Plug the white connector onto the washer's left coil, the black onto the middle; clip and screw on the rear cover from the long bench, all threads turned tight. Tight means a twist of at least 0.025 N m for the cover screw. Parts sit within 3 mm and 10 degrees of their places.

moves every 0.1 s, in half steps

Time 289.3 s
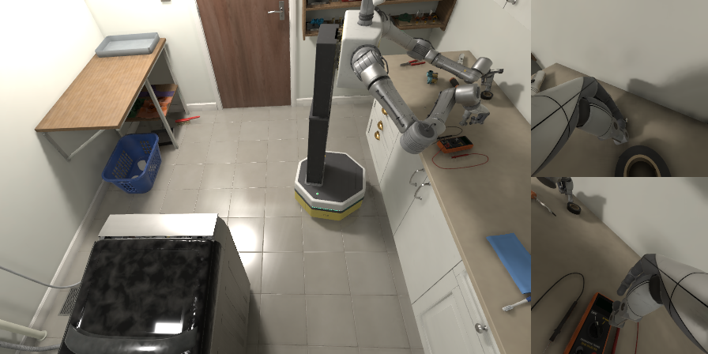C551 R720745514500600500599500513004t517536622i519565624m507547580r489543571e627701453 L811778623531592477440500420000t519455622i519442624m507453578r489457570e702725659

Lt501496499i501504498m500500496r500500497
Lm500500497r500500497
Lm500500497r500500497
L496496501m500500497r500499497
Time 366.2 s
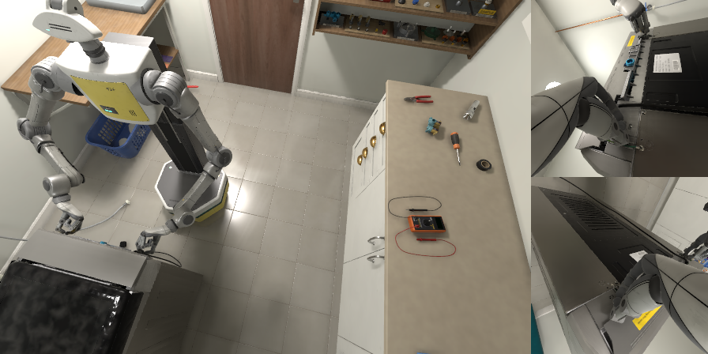C564 R276776315467528410584553485000t518542623i519559624m507548568r489547560e227737434 L370776292468528409584553487000t518458623i520442624m507451568r489453560e448758408

R498494501491500463500t502521489 L497498502489500462500t503477488
R498494501489500462500t502521489 L497498502489500462500t503477488
R498494501489500462500t502521489 L497498502492500462500t503477488
R498494501491502463500t502521489 L497498502492502462500t503477488
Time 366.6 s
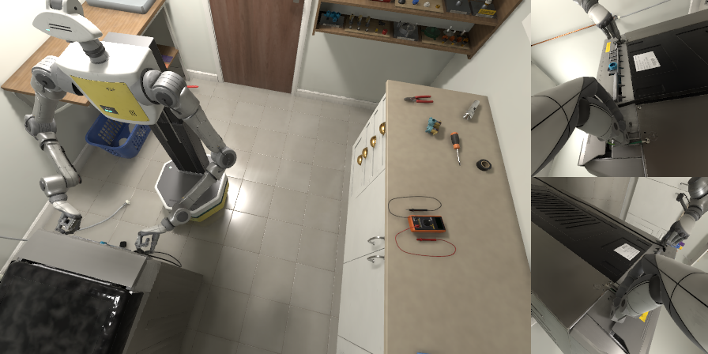C564 R276776315475530408595526483000t518543623i519559624m507548568r489547560e229740442 L370776292477530407595526485000t518458623i520442624m507451568r489453560e454754404

R498494501491502463500t502521489 L497498502491502463500t503477488
R498494501491500463500t502521489 L497498502491500463500t503477488
R498496501491500463500t502521490 L497498502491500463500t503477488
R498496501489500462500t502521490 L497498502491502463500t503477488
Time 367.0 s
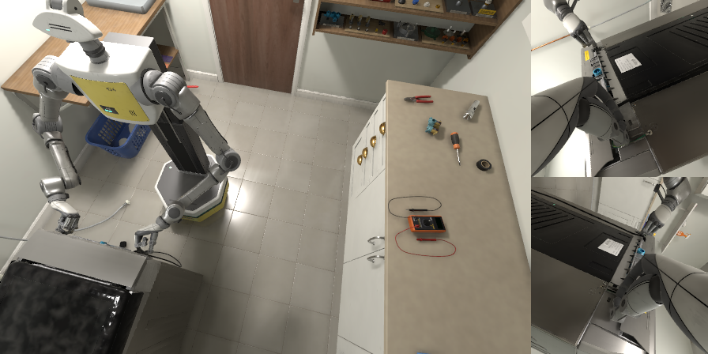C564 R276776315483530406598498482000t518543622i519559624m507548568r489547560e233744447 L370776292486529405599498485000t518458623i520442624m507451568r489453560e461748397

R497496502489502462500t502521490 L497500502492502462500t503477488
R497496502491502463500t502521489 L497500502492500462500t503477488e517458441
R498496501491500463500t502521489 L497500502492500462500t503477488
R497496502491500463500t502521489 L497500502492502462500t503477488
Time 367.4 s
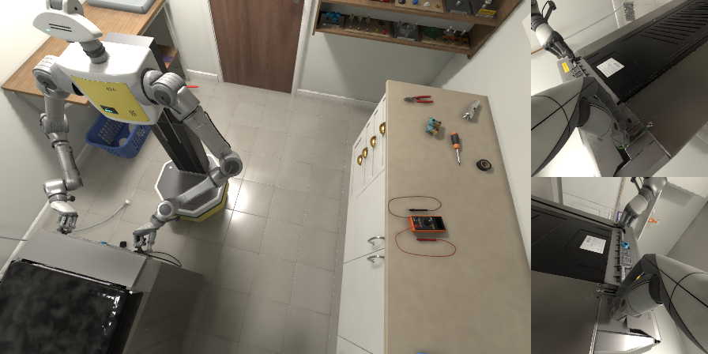C564 R275776315491527404594470483000t518543622i519558624m507548568r489547560e237748449 L370776292494526404594470486000t518458623i520442624m507451568r489453560e465739386

R497498502492500462500t502520490i504482488 L497500502492502462500t503477488
R498500501492500462500t502520490 L497500502491500463500t503477488i504519488
R498500501489500462500t501516493i503485491m500500501 L497500502491500463500t503477488
R498502501489502462500t501512495i502489493m500500502r500500501 L497500502492500462500t503477488
